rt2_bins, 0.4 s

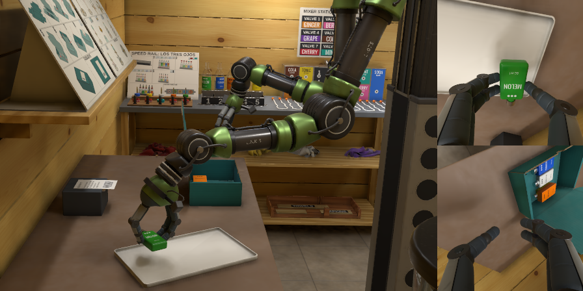R 441 -325 947, 39 38 -84, 22 85 48, 35, tips 0 -27 146, 12 25 147, -12 25 147. L 639 370 867, 14 -8 -99, 86 50 8, 37, tips 0 31 145, 12 -24 146, -12 -22 146. Base. Camera 567 1576 1422, -6 -96 -27, -100 5 3

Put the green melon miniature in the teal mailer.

0 128 128 128 128 128 128 185 128 128 128 128 128 128 128 128 128 91 72 139 113 122 177 209 128 128 128 128 128 128 128 128 128 128 128 128
